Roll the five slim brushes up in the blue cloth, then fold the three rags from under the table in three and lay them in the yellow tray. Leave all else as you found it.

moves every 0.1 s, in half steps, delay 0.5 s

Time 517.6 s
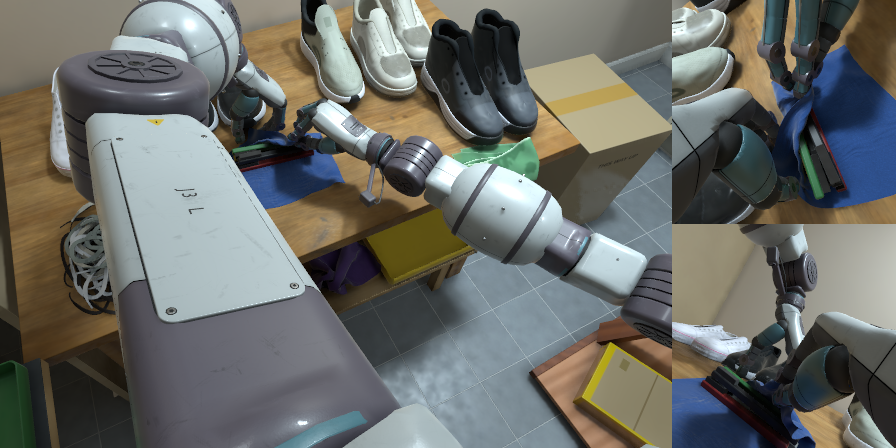C556 R485660414436564542453424545000t521547655i530562655m506559654e625645313 L460670423469594484416465458033t522469653i530415654m506416654e458568321

L503498503501500498500t500497500i500504500m500505500
L505500503501498498500t500496500i500504500m500505500
L504500501501498498500t500496500i500504500m500505500
L504500501501498498500t499496500i500505500m500505500
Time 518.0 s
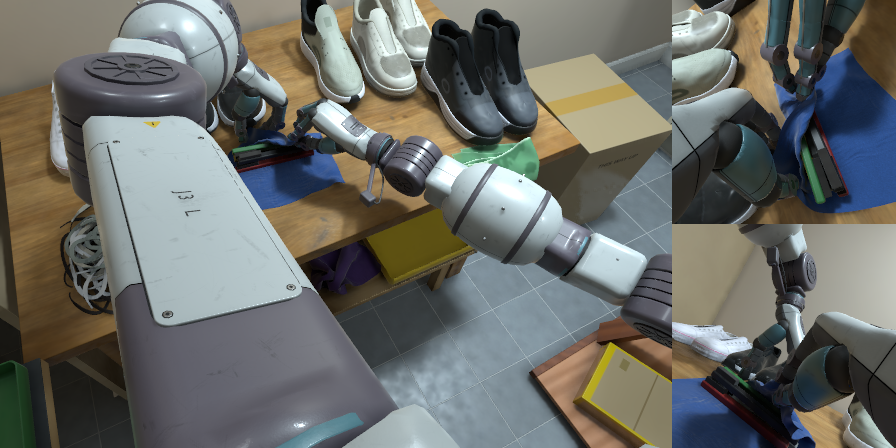C556 R485660414436564542453424545000t521547655i530562655m506559654e625645313 L461670423471594485416467456024t522466653i530420654m506423655e458568321

L503500503501498498500t499496500i500505500m500505500
L502500501501498498500t500496500i500505500m500505500
Lt500496500i500505500m500505500
L500500500t500496500i500505500m500505500
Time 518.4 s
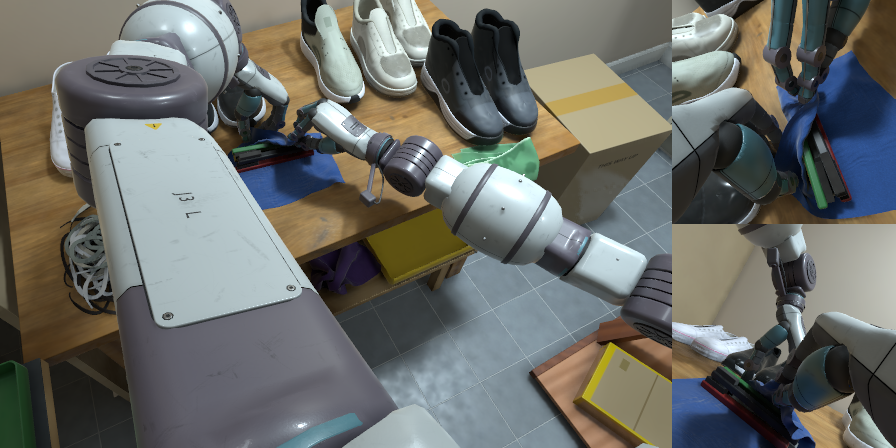C556 R485660414436564542453424545000t521547655i530562655m506559654e625645313 L462670424472595485416469455015t522462653i530425654m506429655e458569320

Lt500496501i500505500
Lt500496500i500506499
Lt500495500
Lt500493499
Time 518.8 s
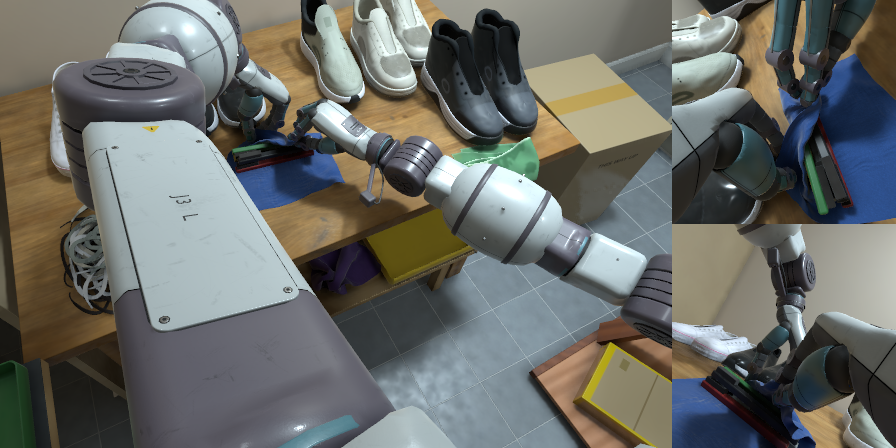C556 R485660414436564542453424545000t521547655i530562655m506559654e625645313 L463670424474596486416471454004t521457653i530431655m506435655e457569320

Lt500495499i499503499m500501499
Lt501490497i499507498m500503498
Lt501484495i499512496m500505497
L498496499501496498500t502483494i499513495
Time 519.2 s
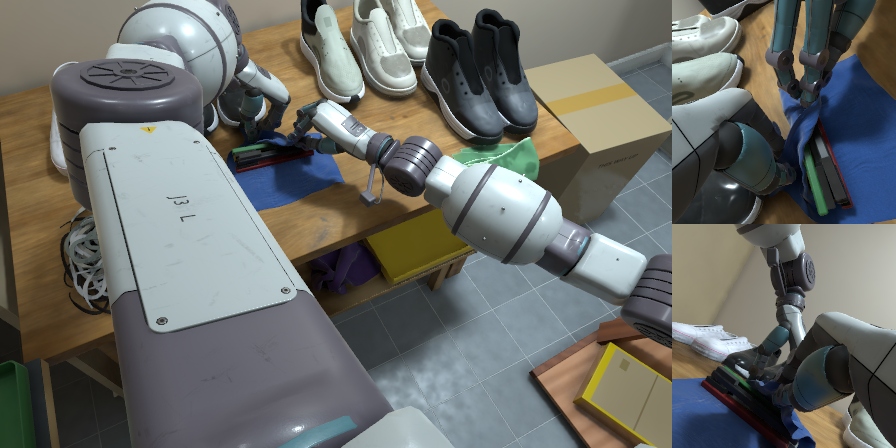C556 R485660414436564542453424545000t521547655i530562655m506559654e625645313 L463670424474596486416471454000t521454654i530436655m506439655e457569320

L495490497505488494500
L493484496508482491500t502483494
L491480492507478489500
L491480492509476489500
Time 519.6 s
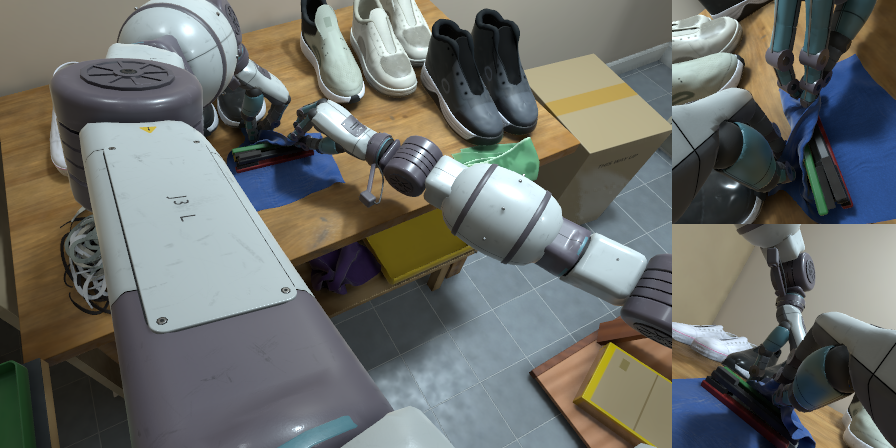C556 R485660414436564542453424545000t521547655i530562655m506559654e625645313 L463670424474596486416471454000t521453654i530436655m506439655e457569320

L491482492509476489500
L493484490509476489500e447484462
L493486490511476488500e448482459
L493486490514476490500
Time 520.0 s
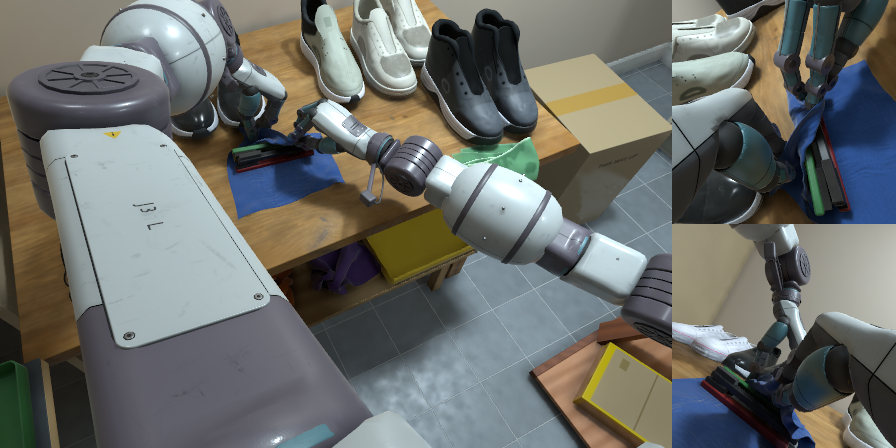C556 R485660414435564542453424545000t521547655i530562655m506559654e625645313 L462667423481597487421477443000t521452654i529436655m506440654e448567315

L493490490514476490500
L495492489514478490500
L497492489516478491500
L497490489516478491500
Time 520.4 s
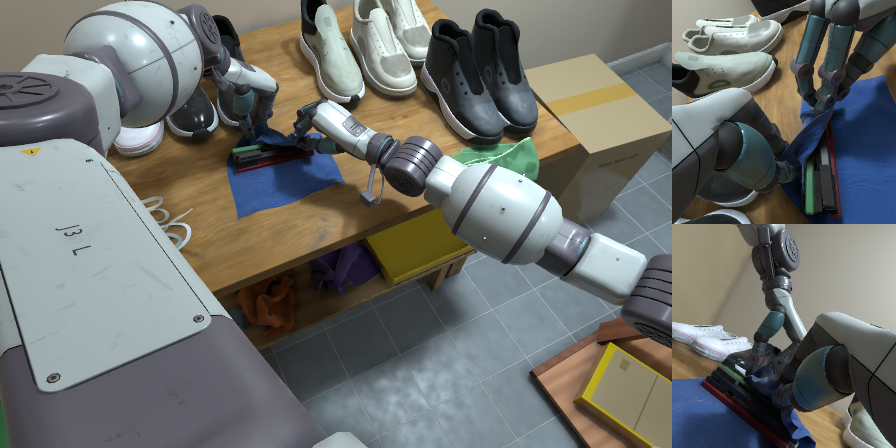C556 R485660414435564542453424545000t521547655i530562655m506559654e625645313 L461663422491599492431487428000t521452654i529436655m506440654e436563307

L496490487514478492500
L497492489514478492500e472470475
L498492488514478492500e478462482
L498496488512482492500e487458491
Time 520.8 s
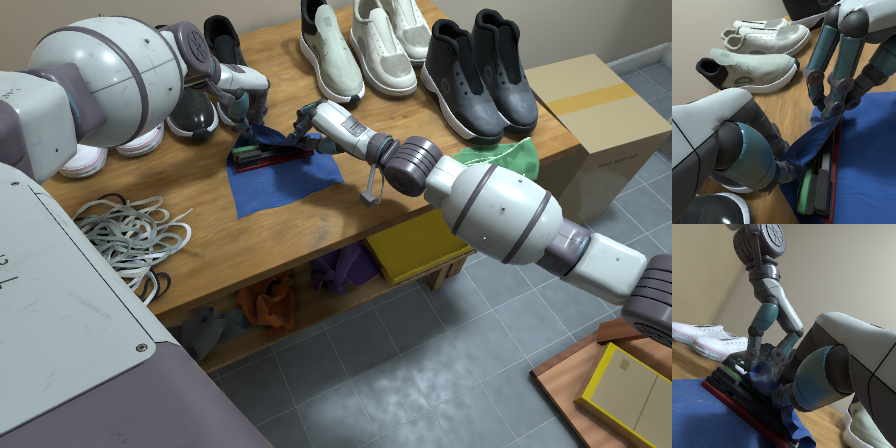C556 R485660414435564542453424545000t521547655i530562655m506559654e625645313 L460661420498600501444500417000t521452654i529436655m506440654e427560298

L502494493511486495500
L505500494509488495500
L503498491507490496500
L500494492507492496500e531420541
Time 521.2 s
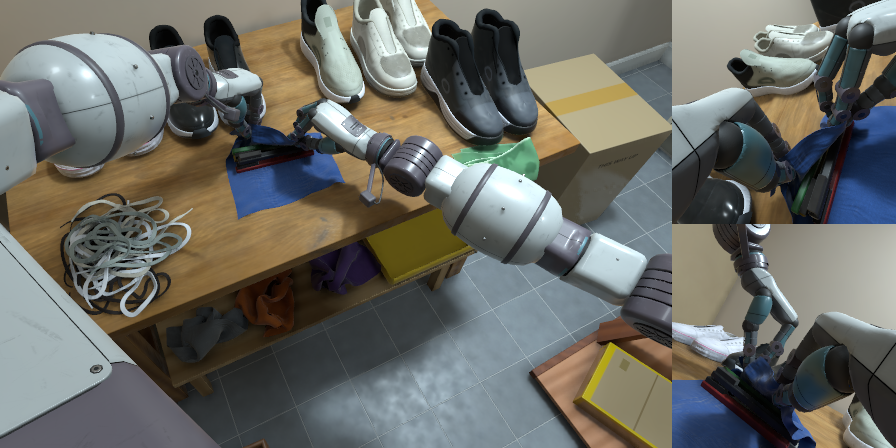C556 R485660414435564542453424545000t521547655i530562655m506559654e625646313 L459659418503599510457511410000t521452654i529436655m506440654e422556294

L496494495508490500500e520450523
L495504491506488500500
L492498494507488502500
L498492492510488499500e508476506
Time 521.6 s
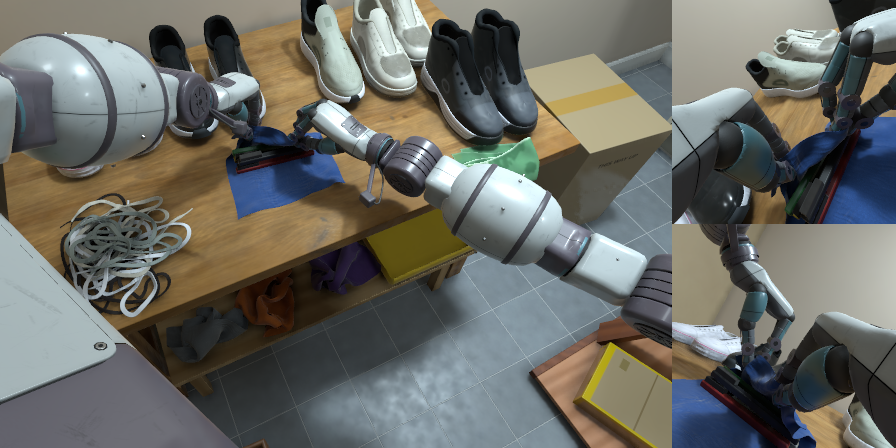C556 R485660414436564542453424545000t521547655i530562655m506559654e625645313 L460659417506598519468520407000t521452654i529436655m506440654e421545295

L502500487514484498500e493500490
L501502483516480497500e488506489
L499498484518478499500e488510487
L501504483518478499500e482524480
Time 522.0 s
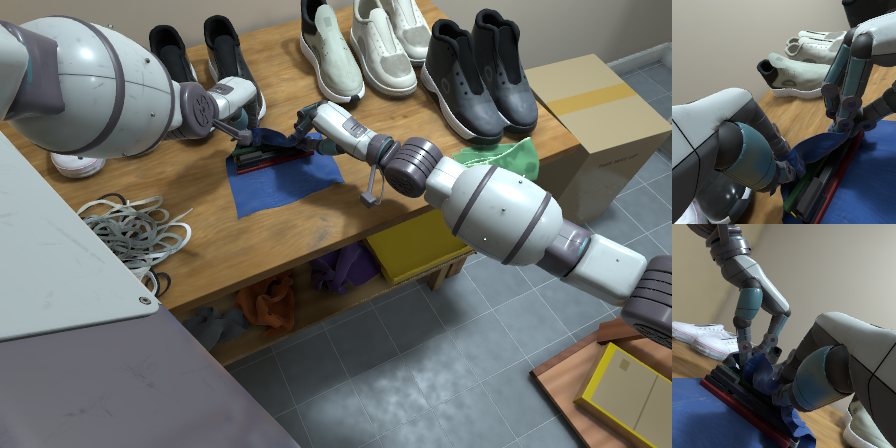C556 R485660414436564542453424545000t521547655i530562655m506559654e625646313 L459658415506597525475525407000t521452654i529436655m506441654e426533301

L504500486518478497500e477536473
L505506482518480497500e474550468
L505504482520482498500e472560462
L506508479523482499500e471572461
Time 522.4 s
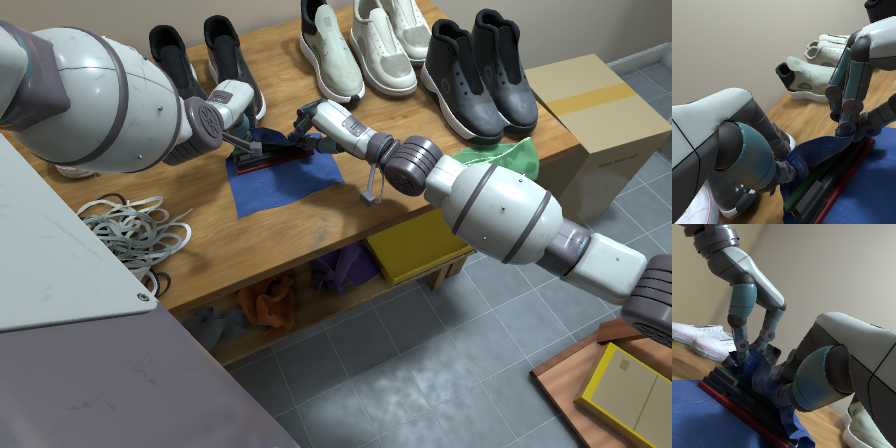C556 R485660414436564542453424545000t521547655i530562655m506559654e625646313 L459657412503593537489537408000t521452654i529436655m506441654e425531300

L506510479523482499500e475580459
L507510481518484499500e483574463
L505502488516488499500e489556472
L504502493510494499500e497536484
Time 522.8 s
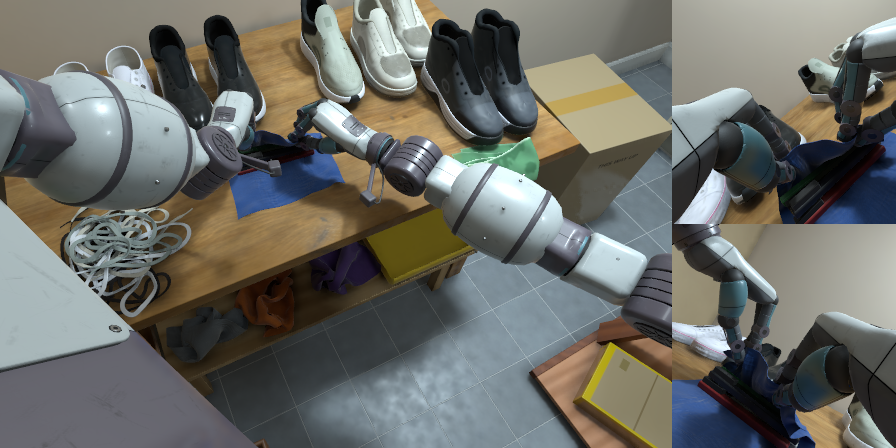C556 R485660414435564542453424545000t521547655i530562655m506559654e625645313 L460657410499588547502547412000t521452654i529436655m506441654e422537296

L501506498504498499500
L499498502
L502504499
hold
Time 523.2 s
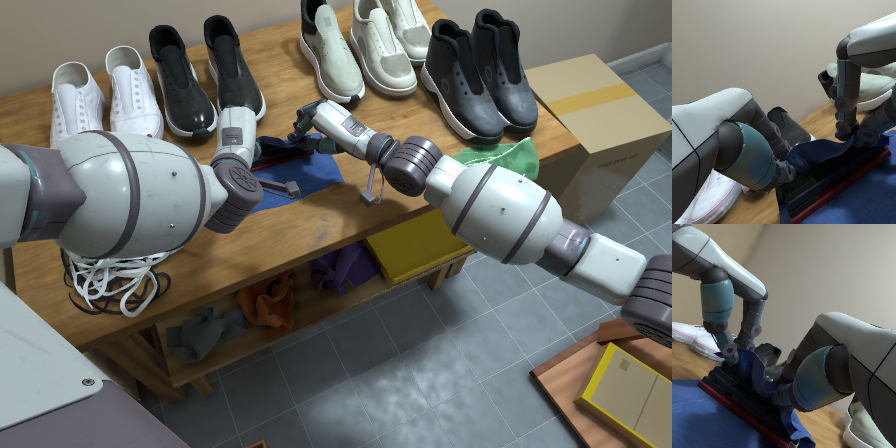C556 R485660414435564542453423544000t521547655i530562655m506559654e625646313 L460658407493581559513559420000t521452654i529436655m506441654e416552288

hold
hold
L501500502
hold
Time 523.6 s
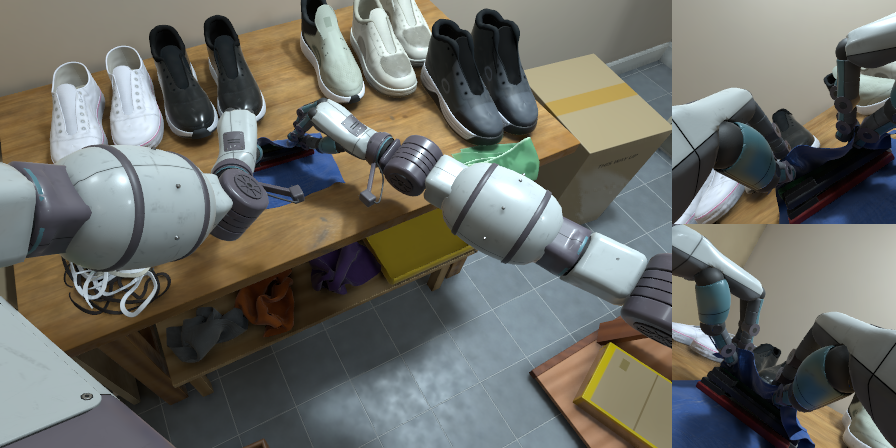C556 R485660414436564542453424545000t521547655i530562655m506559654e625645313 L460659406492579561515561422000t521452654i529436655m506441654e416556286

hold
hold
R501502498 L501502498502500501500e498514492
R505506494502502499500 L500504494506500500500e495526483
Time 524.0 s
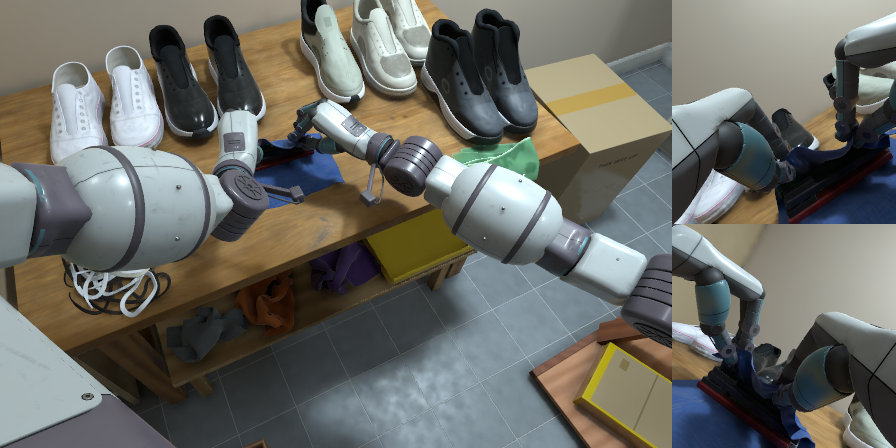C556 R485660414436564542453424545000t521547655i530562655m506559654e625645313 L460659406492579561515561422000t521452654i529436655m506441654e416556286

R508512491502504499500 L499510490509500502500e494536479
R507512489502506499500 L500508492511500501500e493538477
R507514489501506498500 L499510490511500501500e495542476
R507514489501506498500 L497508490511500503500e497540476
R508514491501506498500 L500510492511500503500e499538477
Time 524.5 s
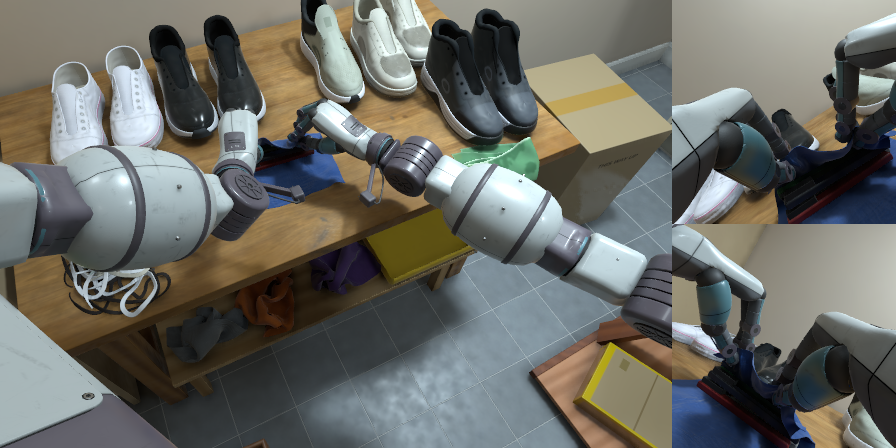C556 R486660414436564542453424545000t521547655i530562655m506559654e625646312 L461659406492578562514562423000t521452654i529436655m506441654e416559284

R508520491501506498500 L502514491509500502500e501538481
R508520493499506498500 L500514492509500502500e502530487
R507518494499506498500 L498512494509500502500e504522493
R503514497499506498500 L499512496
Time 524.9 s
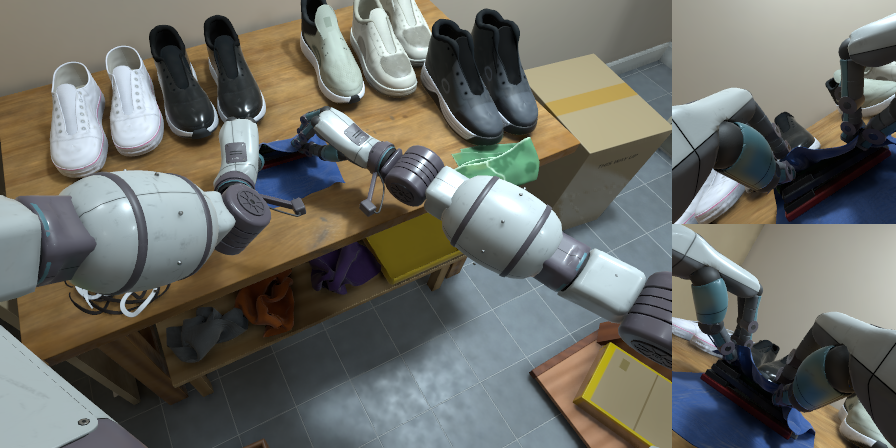C556 R487663412438564545454424545000t521547655i530562655m506559654e623649304 L460660404491573567514568428000t521452654i529436655m506441654e414567279

R502512499 L499512498504500501500
hold
hold
Lt501486495i500511496
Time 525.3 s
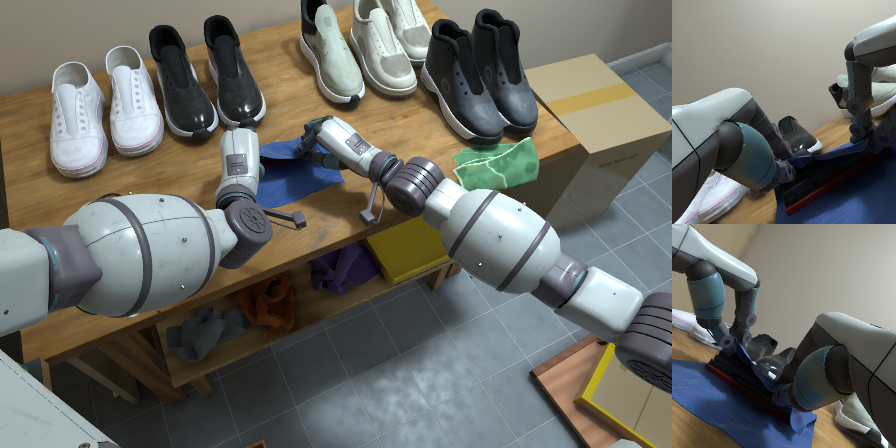C556 R489667410441565548455424547000t521547655i530562655m506559654e620652298 L460662403490569572513573433000t521451653i529436655m506441654e415573276

L498500501t501490497i500508497m500502499
Lt501492498i500507498
hold
hold
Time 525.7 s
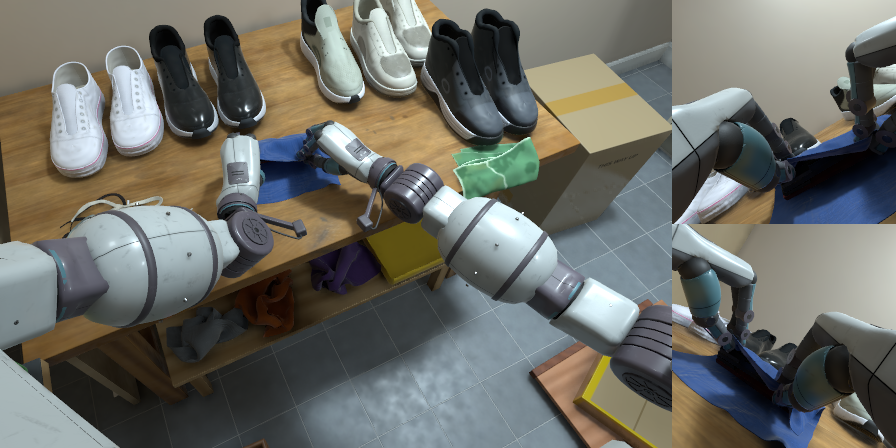C556 R490669410442565549456424548000t521547655i530562655m506559654e618652296 L460664402490567574513575435000t521451653i529436655m506441654e415574276

L498502501m501501499
hold
hold
hold
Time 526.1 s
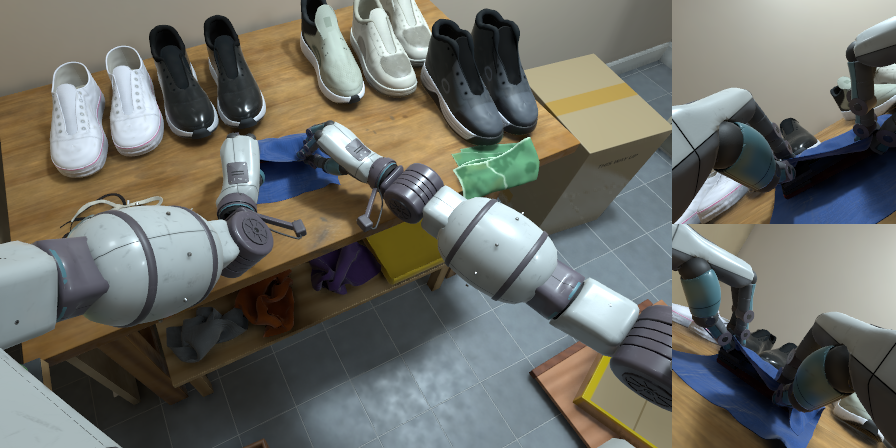C556 R490669410442565549456424548000t521547655i530562655m506559654e618652296 L460664402490567574513575435000t522452654i530436655m505441654e415574276

L499500502
R499500502500502500500 L497500505
R497498505 L496500507500502500500
R497498505500502500500 L495498510
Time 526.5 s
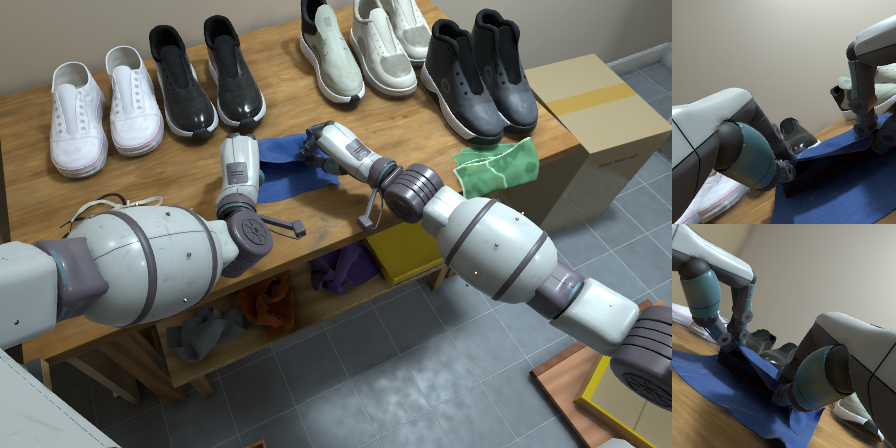C556 R490669410442565549456424548000t521547655i530562655m506559654e618652295 L460664402490567574513575435000t522452654i530436655m506440654e415574276

R497498505500502500500 L495498510500502500500
R497500505500502500500 L497498509500504500500
R497498505500502500500 L497500509
R497498505500502500500 L495500510500502500500
R499498502500502500500 L496500507
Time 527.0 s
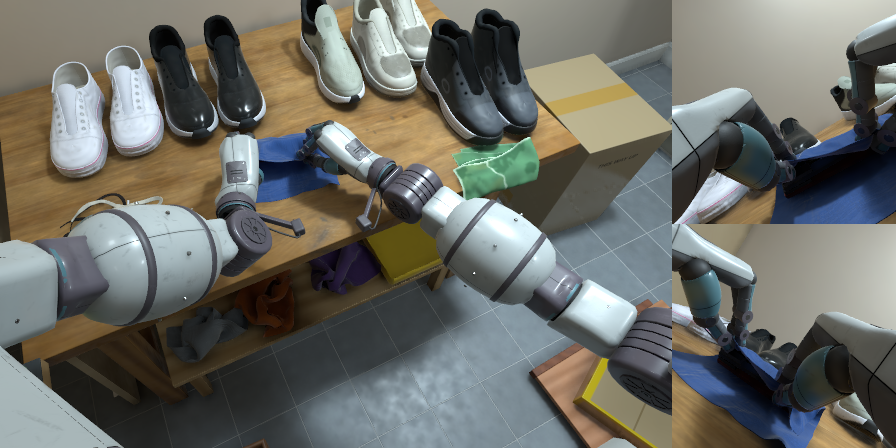C556 R489668410443565550456424549000t521547655i530562655m506559654e617653295 L459664403490567574512575434000t522452654i530436655m506440654e415574276

R499500502 L497500505
Rt501517494i499493497m500498498
Rt501514496i500495498m500499499
R500500500
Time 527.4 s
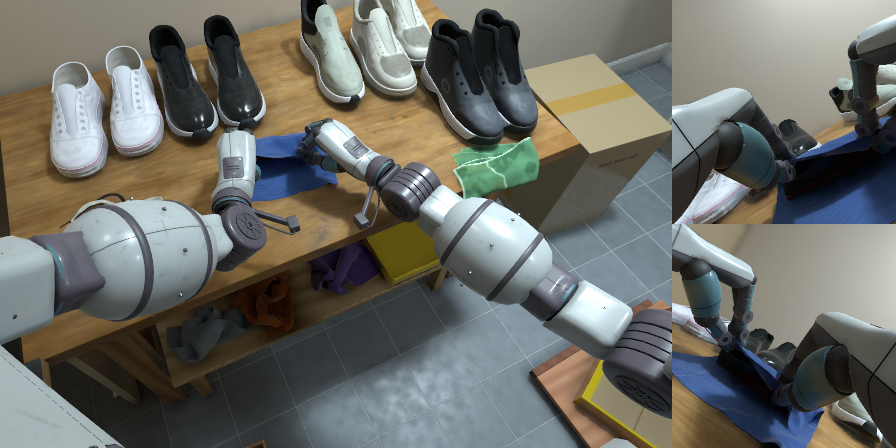C556 R489668411444565551457424549000t521547655i530562655m506559654e615653294 L458663405492567574511575434000t522452654i530436655m506440654e415574277

Rt501514496
L499502502500502500500
L499500504
R499500502499502498500 L499500504
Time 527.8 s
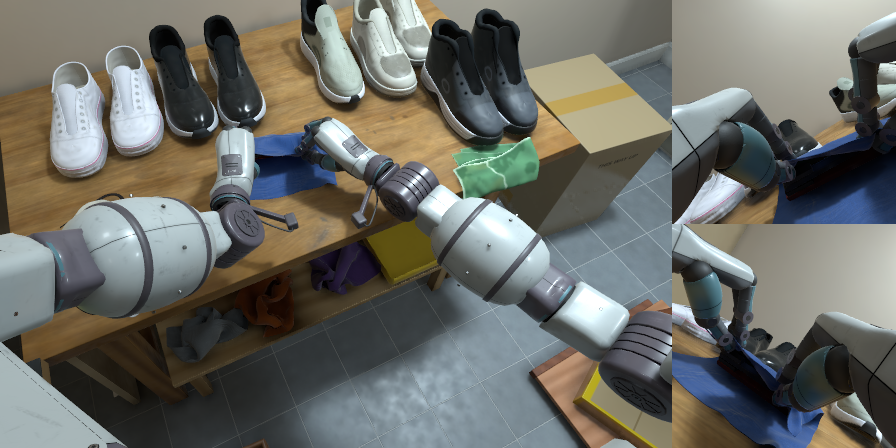C556 R489668412444565551457424550000t521547655i530562655m506559654e614653294 L458663406492567574511575434000t522452654i530436655m506440654e415574277

L498500507498502501500
R499500502 L498500507
R499500504500502500500 L498498509498502499500
R500500506 L498498509
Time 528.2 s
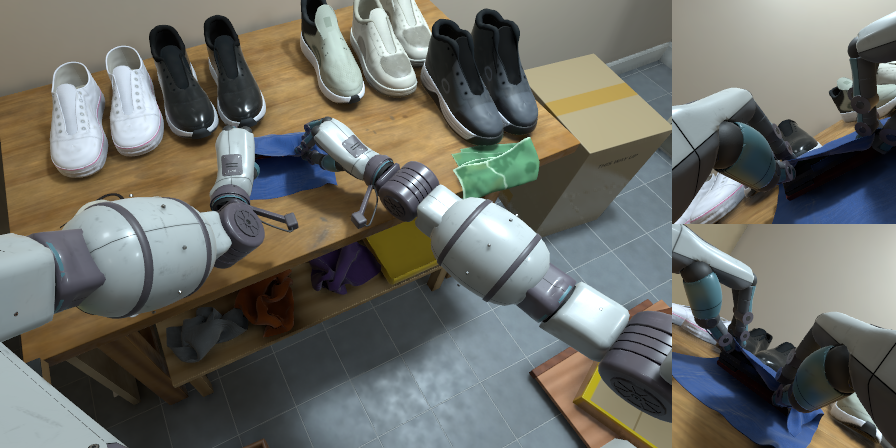C556 R489668412444565551457424550000t521547655i530562655m506560654e614653294 L458663406492567574510575434000t522452654i530436655m506440654e415574277

R499500504498502499500 L497498509498502499500
R499500504 L496500507
R497498503500502500500 L496498507498502501500
R499500502500502500500 L496500507
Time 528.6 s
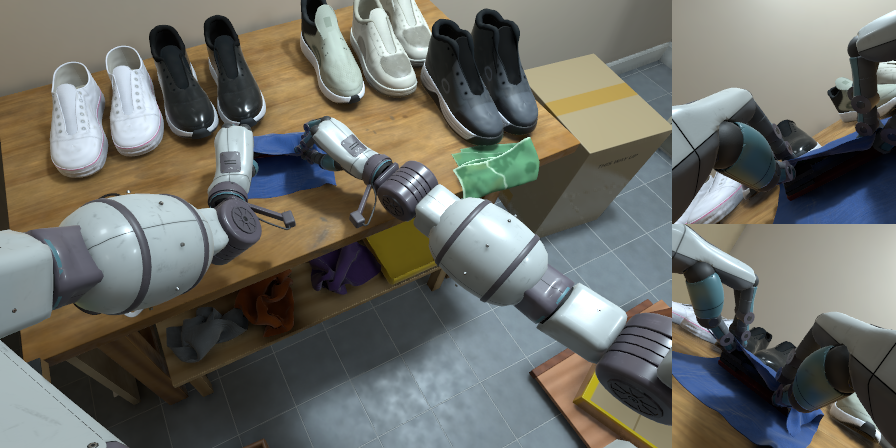C556 R488667412445566551457425550000t521547655i530562655m506560654e613653293 L458663407493567574509574433000t522452654i530436655m506440654e415573278

R499500502 L496500507
L499500504
L499500504t500490497i499508497
Lt501489497i499509497m500503499e502492506
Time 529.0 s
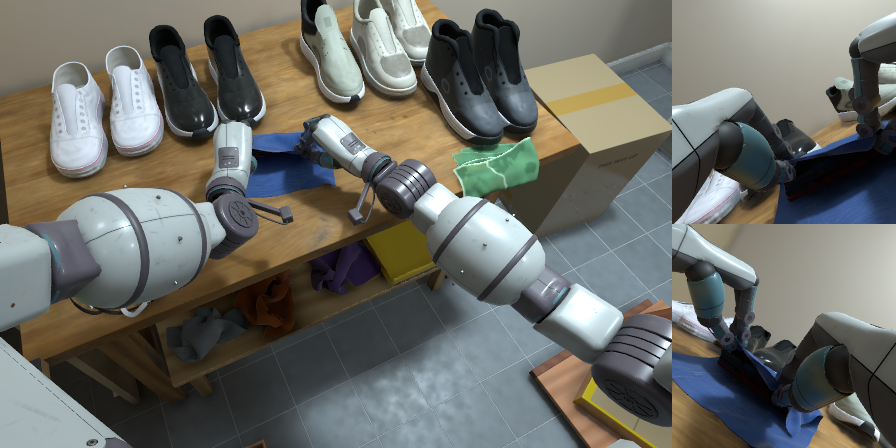C556 R488667413446566552458426551000t521547655i530562655m506560654e611653293 L457663409494569573509573432000t522452654i530436655m506440654e415572278

hold
Lt501487496i499510496
hold
Rt501515496i499495498
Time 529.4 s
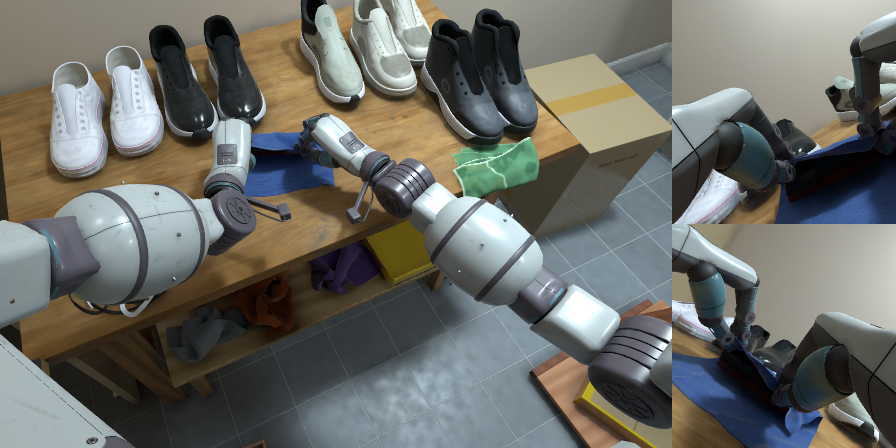C556 R488667414446566552458425552000t521547655i530562655m506560654e610654292 L457662410495569572508572431000t522452654i530436655m506440654e416572279

Rt501514496
R498498501499502498500 L500500500498502501500
R499496502 L499498502496502499500
R499494502498504499500 L497494505496504499500
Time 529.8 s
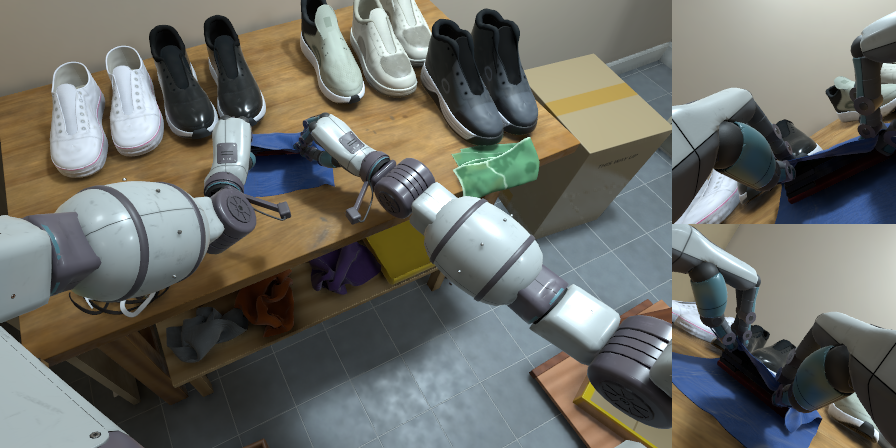C556 R488667414446566552458425552000t521547655i530562655m506560654e609654292 L457662411495569572508572432000t522452654i530436655m506440654e416571280

R499492504498506499500 L498492507493506498500i499511496
R497490505498506499500 L498490509491506498500
R495488506498506499500t501515496m500498499 L498488509491506498500t501487495i499512496m500504498
R497488505499506498500 L498490507492506500500t501486495
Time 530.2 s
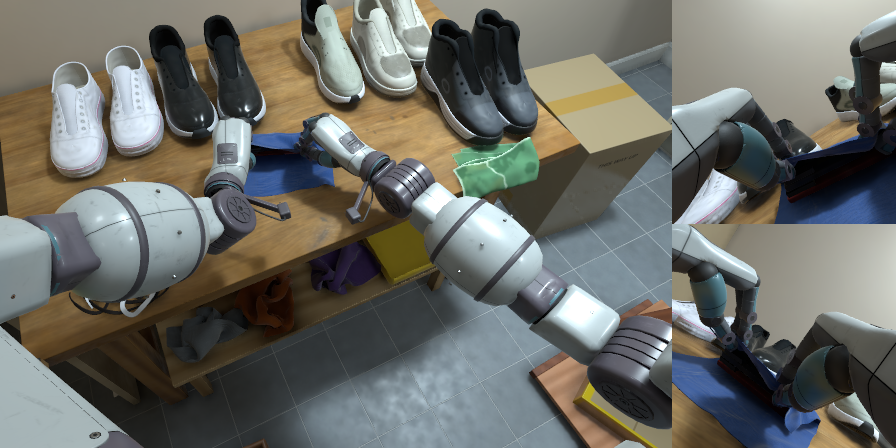C556 R488667414447567552458426552000t521547655i530562655m506560654e608654291 L457662410495570572508572431000t522451654i530435655m506440655e416570280

R495490504499506498500 L498490509492506500500t501485495
R495490506498504499500t501515495 L498492509491506498500i499512496
R496490507497504497500t501516495i499494498 L499494511491506498500
R496490507497504497500 L497494511492506500500
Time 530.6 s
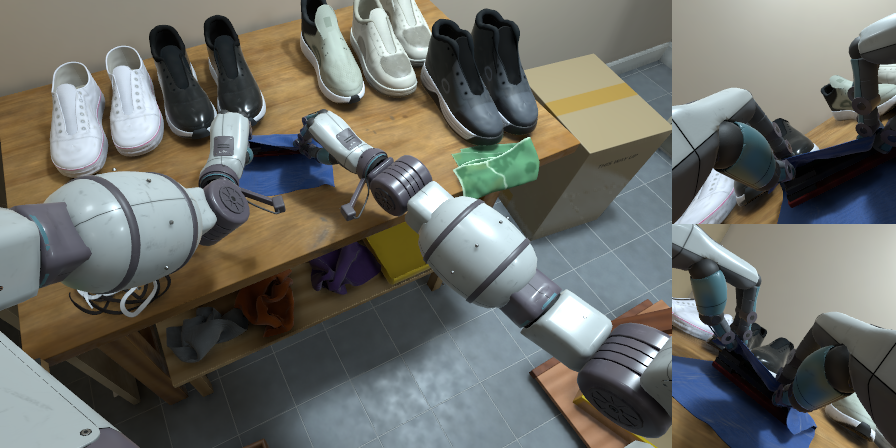C556 R488665415449568553459427555000t521547655i530562655m506560654e605654289 L457661412498573569506569428000t522451654i530435655m506440655e415567280

R494492508498504499500 L498494513492508500500t501484495m501504498
R496492507498504499500i500493497 L498496509494506500500
R497494505t502517495m500497499 L498498507496504499500
R499496502 L499498504i498512495
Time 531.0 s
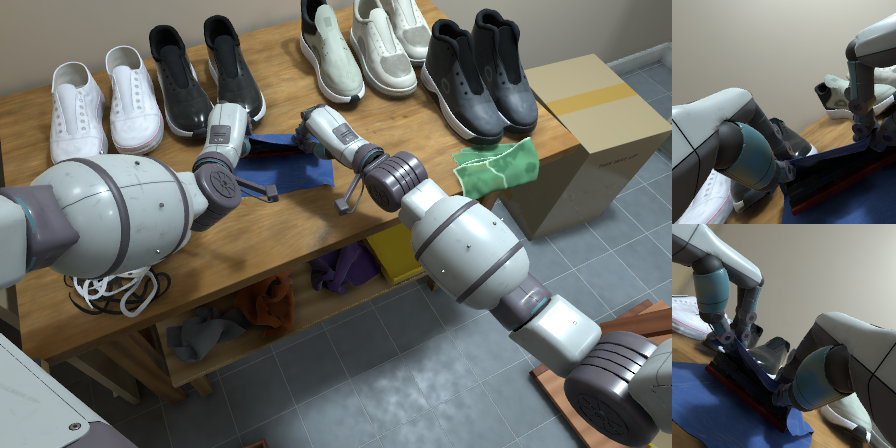C556 R487663416452570554460428558000t521547655i530562655m506560654e598654287 L456659413501577563503563423000t522451654i531437655m505441654e414562281

hold
Ri499493497
Rt502518494
Ri499492497
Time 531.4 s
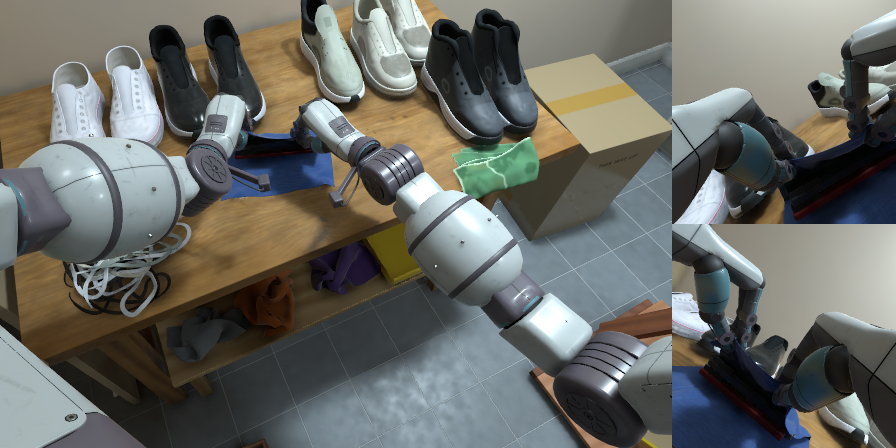C556 R486662418455571554461430560000t521547655i529563655m506560654e595654286 L456658415504580560499560420000t522451654i531436655m506440654e414560282

Rt502519494i500492497
hold
Rm501497498 L502500499
Rt502520494i499492497
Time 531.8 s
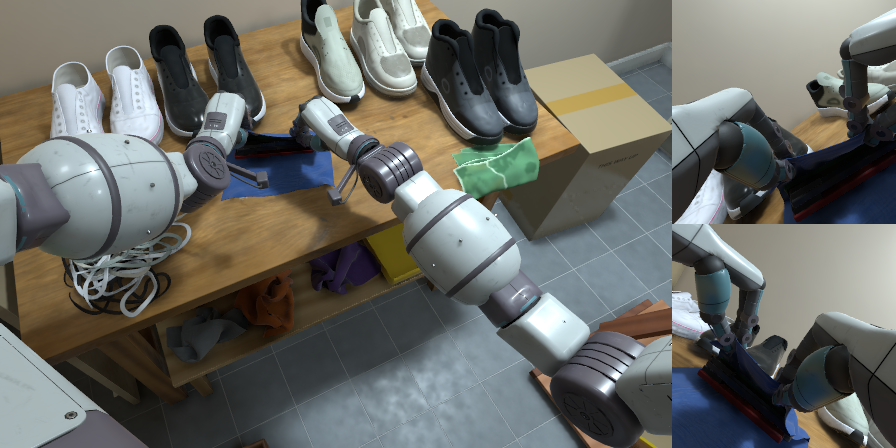C556 R486661418455571554461430560000t521547655i530562655m506559654e594654286 L456658416504581559499559419000t522450654i531436655m506440655e415560282

L500500500500502500500
Ri499491497 L500500500
hold
Rt502520493
Rt502520493
Rt502521493
Ri499489496
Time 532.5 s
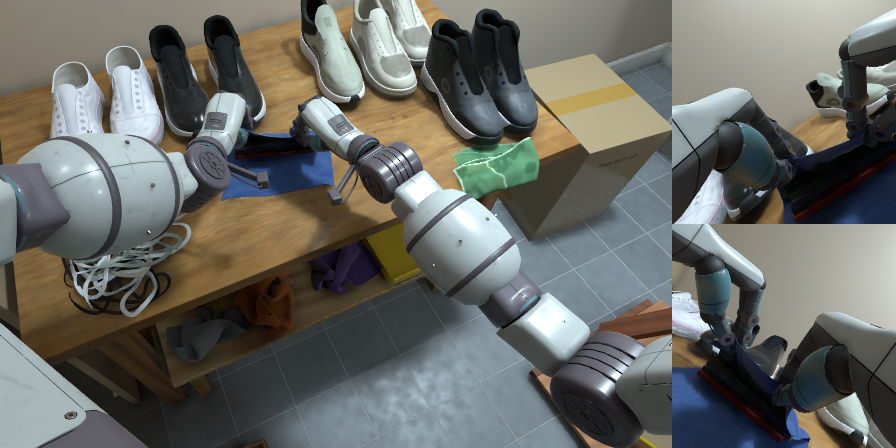C556 R486661418455571554461430560000t521547655i530562655m506560654e594654286 L456658416505581559498559419000t522450654i531436655m506440655e415560282

hold
hold
R499504498 L499502498500498500500
R501506496 L501504496502498499500
R502508493 L503504495504498501500
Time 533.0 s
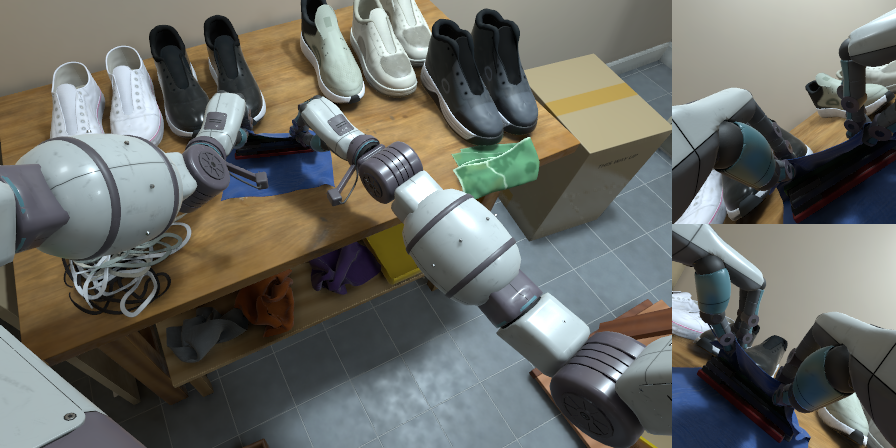C556 R486661418455571554461430560000t521548655i530563655m506560654e594654286 L456658416505581559498559419000t522450654i531436655m506440655e414560282

R502508493502500501500 L501506496504498501500
R500510492 L501506496504498501500
R500512492502500501500e507502494 L500508494506498500500
R500510494e512502498 L502506493506498498500
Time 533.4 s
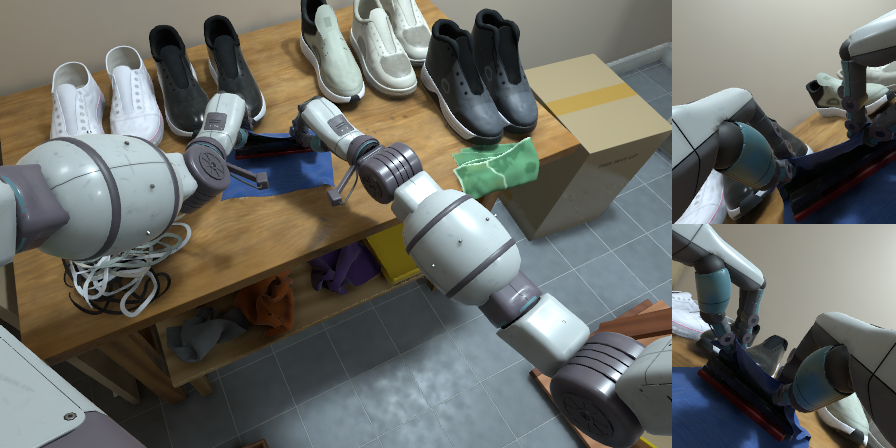C556 R486662418455571554461430560000t521548655i529563655m506560654e594654286 L456658416505581559499559419000t522450654i531436655m506440655e414560282

R502508493501500502500e510502497 L501506496504498499500
R503504495e505502494 L501504498502498501500
R501504498502500501500e501500496
hold
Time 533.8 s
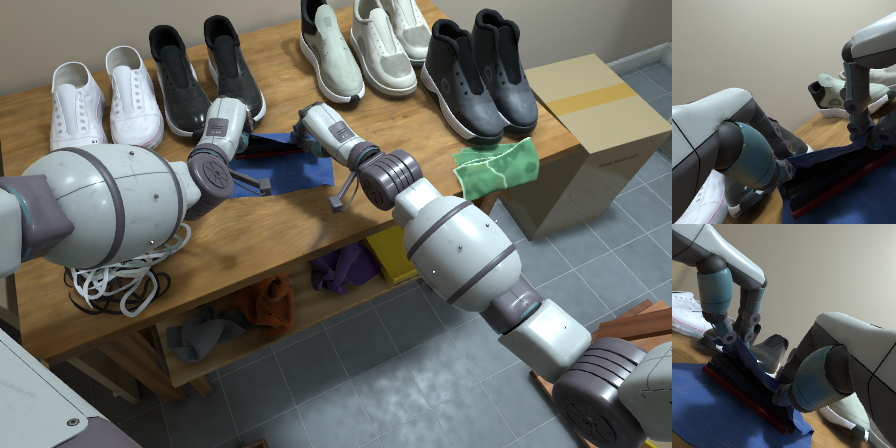C556 R486663416454570555462429559000t521548655i529563655m506560654e595654284 L457659415503578562500562421000t522450654i531436655m506440655e414562281

R500500500500500500500
hold
hold
hold
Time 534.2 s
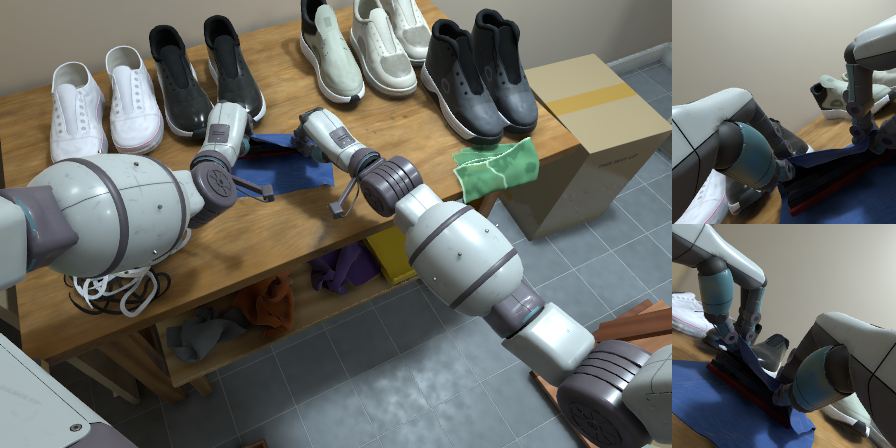C556 R486665415454569555462428558000t521548655i529563655m506560654e596655283 L457660414503577564501564423000t522450654i531436655m506440655e415565280

R499500498t502519494i500491496m500497498 L499500498t501487495i498511496m501502498
R499502498t502508497i500500499m500505500 L499502498t501496497i499502498m500495499
R501502496t501497498i501512501m500512500 L501504496t500506499i499489501m500488500
R501502496t501494498i500513500m500514501 Lt500509500i500486501m500486501
R501502496t501492499i500513499m500511501 L501502496t501510501i500490499m500489501
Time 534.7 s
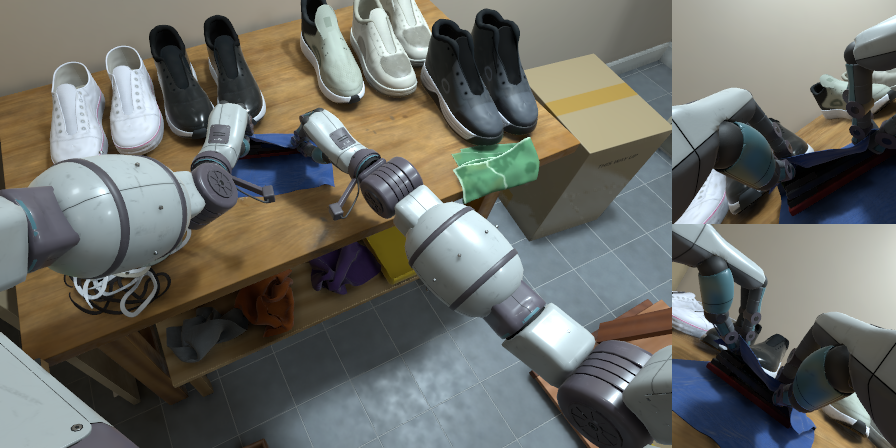C556 R486665415454569555462428558000t521548655i529563655m506560654e596654283 L457660414502577564501564423000t522450654i531436655m506440655e415565280

Rt500494500i500506499 Lt500505501i500497499m500495500
R501502498t500498500 L499502498
Ri500499500 Li500501500
hold
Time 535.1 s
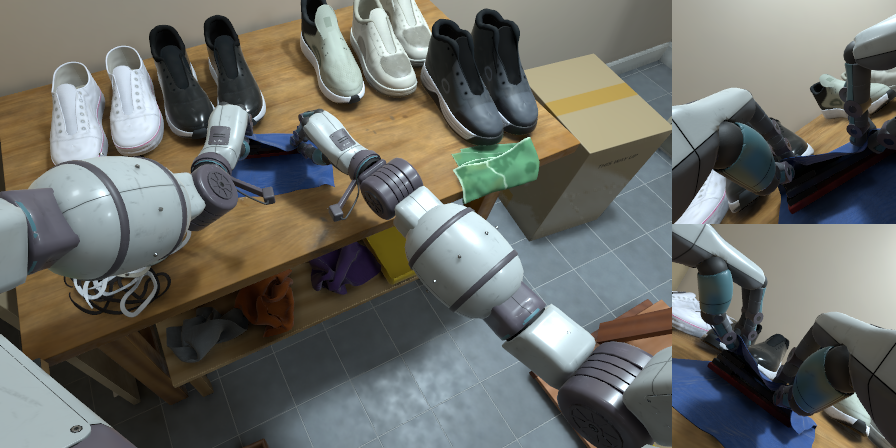C556 R486665414454569555462428558000t521547653i530568656m506568654e596655283 L457661413502577564501564423001t521452652i530430655m506432654e415565280

hold
hold
hold
R501500496 L501500496
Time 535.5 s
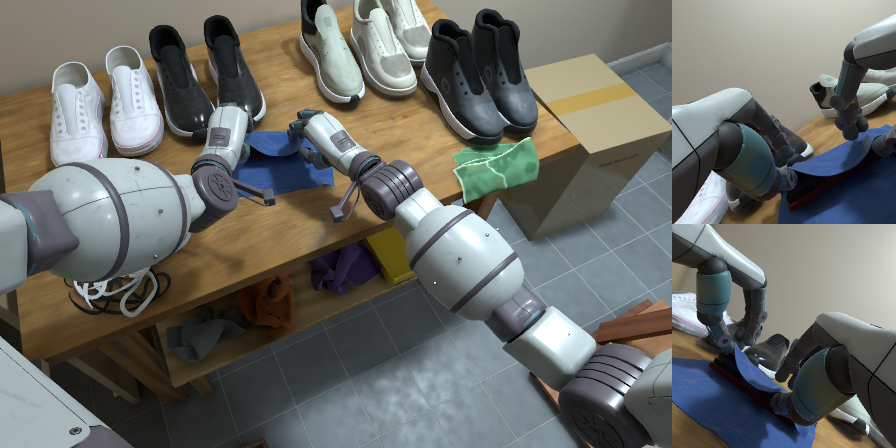C556 R487666414454569555462428558015t521541653i530576654m506576655e597655282 L457661413502577564501564423015t521460653i530424655m506425654e414565280

R502502493 L502502491
R505502488 L502502487500498500500
R506502484500498500500 L502502485e496496495
R506502484 L503502482e496496495
R506502484500498500500 L501502483500498500500e496498493
R506502484500498500500 L501504483e495502491
R506500484500498500500 L503502482500498500500e493500492
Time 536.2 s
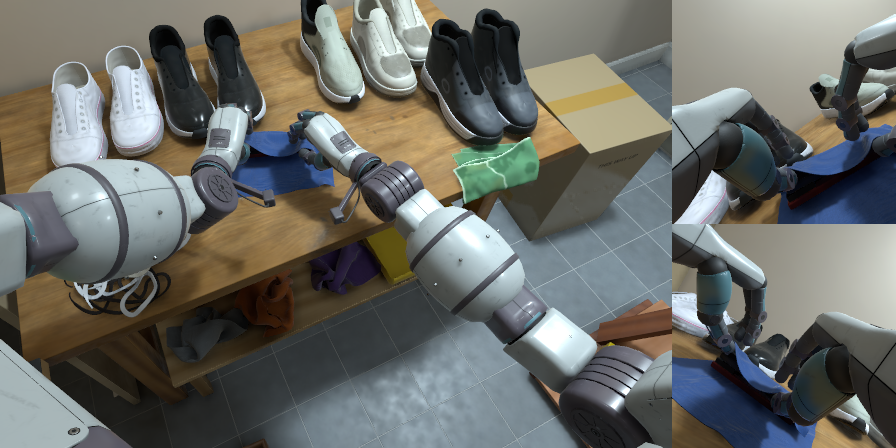C556 R487666413454569555462428558015t521541653i530575655m506576655e597655281 L457661412502577564501564423014t521460653i530425655m506425654e414565279

R506498484 L504500484e493500492
R507498483500498500500 L504500484e495498491
R508496485 L503498482500498500500
R509498487 L503500482
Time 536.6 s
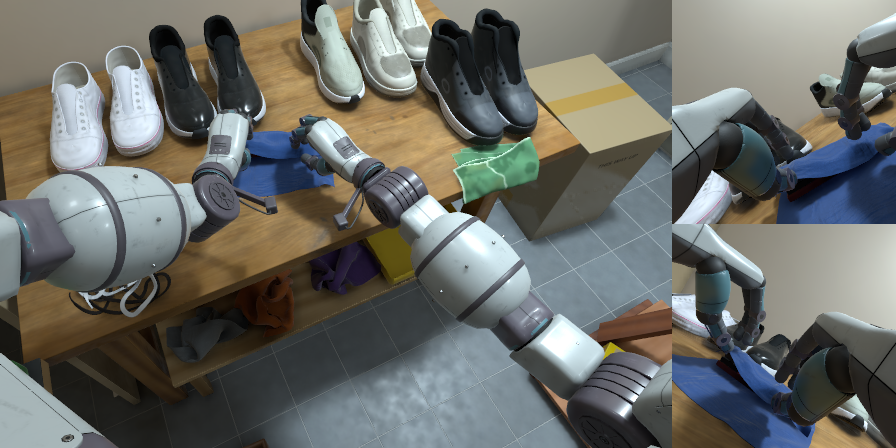C556 R488666410453569555462428558015t521541653i530575655m506576655e599655279 L457662409502577564502564423014t521460653i530425655m506425654e413565278

R507502488 L502502485
R504500493500498500500 L500500492
hold
L502502499
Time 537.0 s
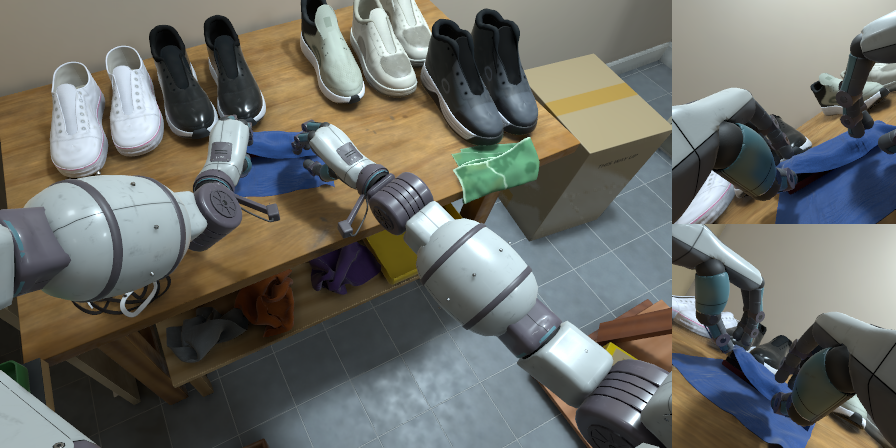C556 R489666405452569554461428557015t521541653i530575655m506576655e603656277 L458662405501577564503564423014t521460653i530425655m506425654e412564275

R500500500
hold
hold
Le503484516
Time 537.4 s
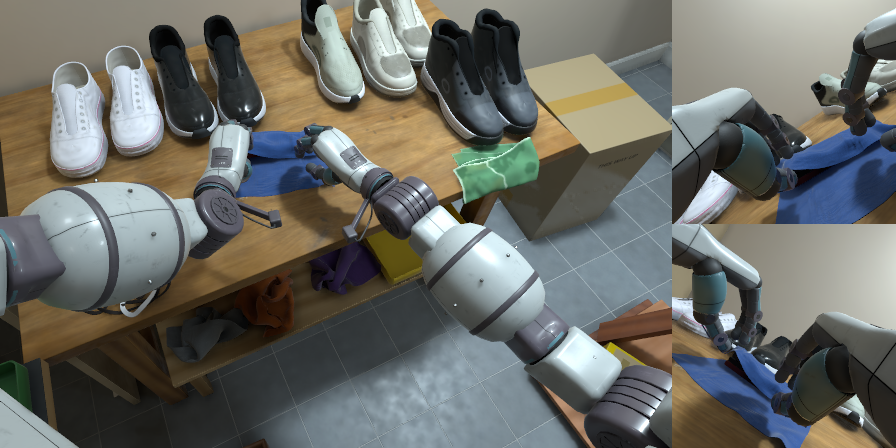C556 R490666403452569554460428557015t521541653i530575655m506576655e605656276 L458662402500577564503564424014t521460653i530425655m506425654e411564274

Le507468531
Le511460538
Le514460540
Le518460540
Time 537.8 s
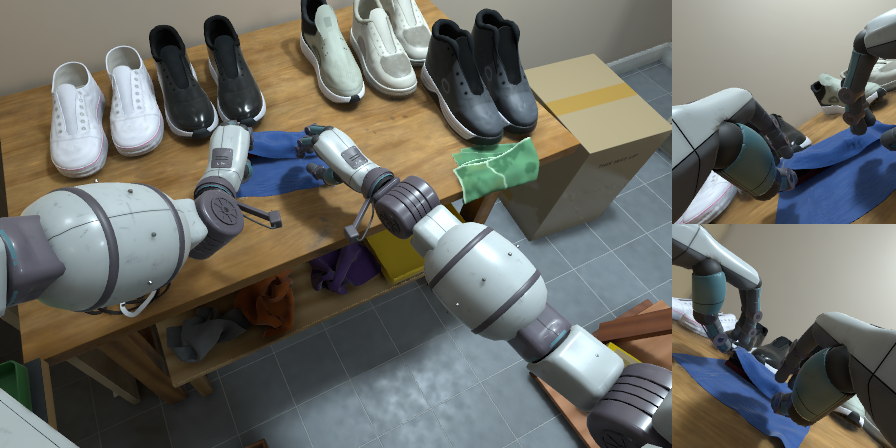C556 R491666403452569554460428557015t521541653i530575655m506576655e605656276 L458662402500577564503564423014t521460653i530425655m506425654e411564274

L496498499494502502500e511460528
L492488500484510503500e498454507
L490488495474516504500
L488480495472518504500
